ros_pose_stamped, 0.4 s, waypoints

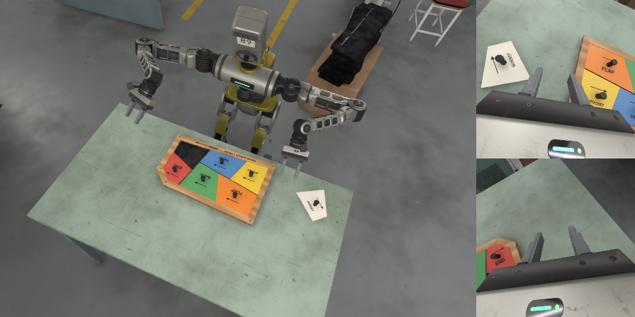R 467 -374 168, 71 -23 -67, -31 -95 0, 50. L 418 349 118, 73 9 -68, 13 -99 1, 50. Base. Camera 1137 324 1293, -51 -15 -85, -38 92 7
right_pose: {position: {x: 0.4669, y: -0.3740, z: 0.1683}, orientation: {x: 0.903, y: -0.143, z: 0.401, w: 0.062}}
right_gripper: {position: 0.0496}
left_pose: {position: {x: 0.4178, y: 0.3492, z: 0.1184}, orientation: {x: -0.913, y: -0.061, z: -0.402, w: 0.023}}
left_gripper: {position: 0.0495}
base: {forward: 0.0000, left: 0.0000, turn_left: 0.000}

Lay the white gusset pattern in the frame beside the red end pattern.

left_pose: {position: {x: 0.4165, y: 0.4163, z: 0.1018}, orientation: {x: -0.877, y: -0.262, z: -0.387, w: 0.114}}
